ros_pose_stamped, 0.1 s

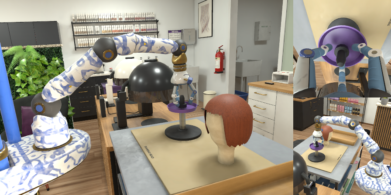R 582 -286 176, 5 -1 -100, -58 81 -3, 57, tips 0 -37 147, 32 18 147, -32 18 146. Base. Camera -163 -903 433, 63 74 -23, 75 -66 -6
pose: {position: {x: 0.5823, y: -0.2855, z: 0.1759}, orientation: {x: -0.307, y: 0.951, z: -0.011, w: 0.022}}
gripper: {position: 0.0574}
thumb: {thumb_x: 0.0000, thumb_y: -0.0370, thumb_z: 0.1465}
index: {index_x: 0.0318, index_y: 0.0183, index_z: 0.1466}
middle: {middle_x: -0.0317, middle_y: 0.0180, middle_z: 0.1464}
base: {forward: 0.0000, left: 0.0000, turn_left: 0.000}

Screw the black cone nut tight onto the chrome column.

pose: {position: {x: 0.5821, y: -0.2854, z: 0.1726}, orientation: {x: -0.475, y: 0.880, z: -0.002, w: 0.011}}
gripper: {position: 0.0581}
thumb: {thumb_x: 0.0000, thumb_y: -0.0376, thumb_z: 0.1464}
index: {index_x: 0.0319, index_y: 0.0179, index_z: 0.1468}
middle: {middle_x: -0.0315, middle_y: 0.0175, middle_z: 0.1467}
base: {forward: -0.0001, left: -0.0002, turn_left: 0.000}
